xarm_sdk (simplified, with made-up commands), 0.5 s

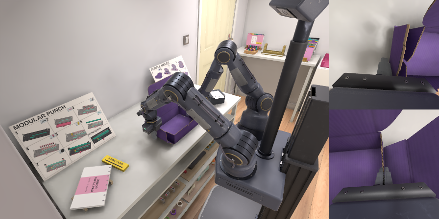R 481 -183 853, 50 -8 -86, -16 -99 0, 2. L 530 154 877, -1 -6 -100, -16 -99 6, 0. Base. Camera -8 797 1594, 49 -69 -54, -84 -54 -6
right.set_servo_cartesian([481.1, -183.0, 853.1, -180.0, -30.3, -9.0])
right.set_gripper_position(17)
left.set_servo_cartesian([530.0, 154.3, 876.6, 176.4, -0.2, -9.0])
left.set_gripper_position(0)
base.move(0.0, 0.0, 0.0)

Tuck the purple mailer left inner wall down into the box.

right.set_servo_cartesian([480.9, -181.6, 850.5, -179.8, -29.7, -9.0])
right.set_gripper_position(0)
left.set_servo_cartesian([526.5, 129.3, 923.3, 172.3, -0.2, -9.2])
left.set_gripper_position(534)
base.move(-0.1, 0.0, 0.0)
